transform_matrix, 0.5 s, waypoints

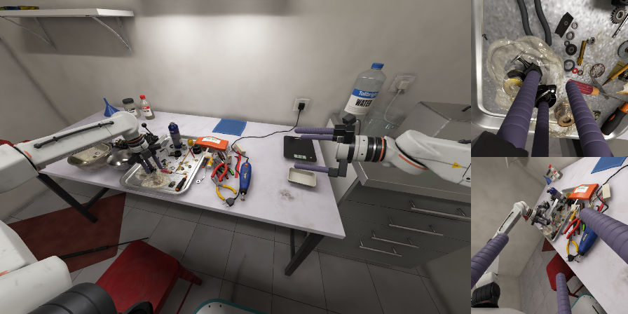R 562 -86 1027, 25 94 -25, 95 -29 -13, 116. L 566 525 777, 3 -9 -100, 54 -84 9, 46. Camera 137 20 1314, 74 17 -65, 23 -97 0
right matrix: 0.193 0.949 0.250 0.562 0.202 -0.288 0.936 -0.086 0.960 -0.131 -0.247 1.027; gripper: 0.116
left matrix: 0.844 0.536 0.030 0.566 0.537 -0.839 -0.093 0.525 -0.025 0.095 -0.995 0.777; gripper: 0.046

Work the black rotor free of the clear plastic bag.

right matrix: 0.193 0.949 0.250 0.562 0.201 -0.287 0.936 -0.087 0.960 -0.130 -0.246 1.027
left matrix: 0.843 0.538 0.017 0.566 0.536 -0.837 -0.114 0.525 -0.047 0.105 -0.993 0.767
